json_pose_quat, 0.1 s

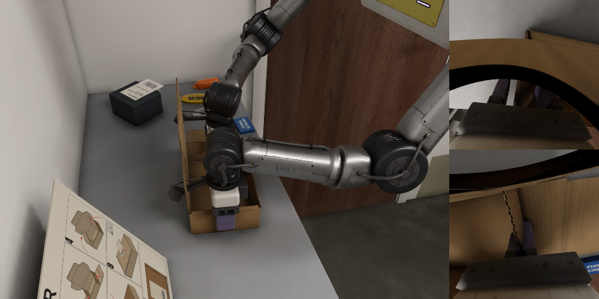R 508 -98 18, 19 -4 -98, -21 -98 0, 3. L 559 140 45, 0 1 -100, -23 -97 -1, 47. Base. Camera 743 689 686, -25 -74 -62, -94 33 -1
{"right": {"position": [0.508, -0.098, 0.018], "rotation": [0.010, 0.990, -0.107, 0.097], "gripper": 0.003}, "left": {"position": [0.559, 0.140, 0.045], "rotation": [0.005, -0.993, 0.115, -0.001], "gripper": 0.047}, "base": [0.000, 0.000, 0.000]}

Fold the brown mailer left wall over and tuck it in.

{"right": {"position": [0.505, -0.099, 0.008], "rotation": [0.013, 0.989, -0.105, 0.101], "gripper": 0.005}, "left": {"position": [0.558, 0.146, 0.036], "rotation": [0.007, -0.993, 0.114, -0.001], "gripper": 0.046}}
